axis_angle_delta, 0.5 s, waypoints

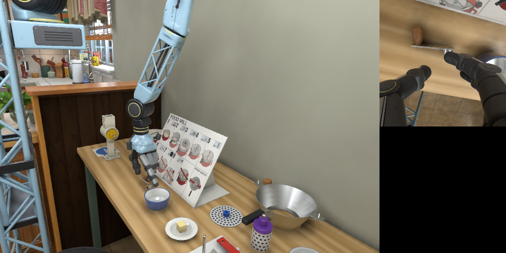R 337 -189 88, 0 -1 -100, 23 -97 1, 52, tips 0 -33 176, 30 11 178, 0 43 178, -30 126 155. Camera -10 -1066 592, 52 80 -30, 84 -54 3

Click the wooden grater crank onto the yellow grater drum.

position: 1.6 0.4 -4.3; rotation: -0.26 0.55 0.79 1.3; gripper: 5.3; thumb: 0.0 0.0 -0.1; index: 0.0 0.0 0.0; middle: 0.0 0.1 0.0; ring: 0.0 0.0 0.0
